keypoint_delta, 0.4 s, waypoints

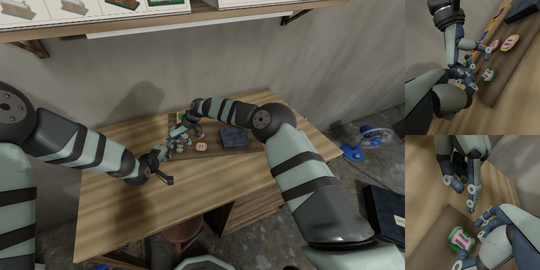R -97 557 439, 5 99 -12, -100 6 4, 28, tips 13 12 91, 13 67 92, 5 37 63, -9 34 56. L -141 546 362, 5 96 28, -16 29 -94, 0, tips 27 -65 80, 24 -93 102, 5 -34 54, -8 -32 49. Base. Head -8 48. Camera 592, 0 75 67, 100 0 0

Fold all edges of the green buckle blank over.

R505500501496500483487501514t500495503i500505503m500500499r500500500 L488505509512499495521500493t500500500i500501500m500500501r500500500 B500500500
